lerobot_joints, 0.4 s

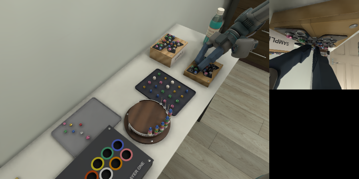R joints 70 70 70 44 86 -138, 375 -453 49, 49 71 -50, -76 63 16, 10. Torso joints 103. Base. Camera 410 145 565, 25 -58 -78, -92 -39 0
{"j1.pos": 70.5, "j2.pos": 70.1, "j3.pos": 70.0, "j4.pos": 44.3, "j5.pos": 86.4, "j6.pos": -138.2, "grip.pos": 11, "t1.pos": 102.9, "forward.pos": 0.0, "left.pos": 0.0, "turn_left.pos": 0.0}

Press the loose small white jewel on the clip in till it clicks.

{"j1.pos": 71.3, "j2.pos": 67.4, "j3.pos": 73.9, "j4.pos": 46.4, "j5.pos": 83.6, "j6.pos": -145.7, "grip.pos": 11, "t1.pos": 102.9, "forward.pos": -0.1, "left.pos": -0.2, "turn_left.pos": 0.0}
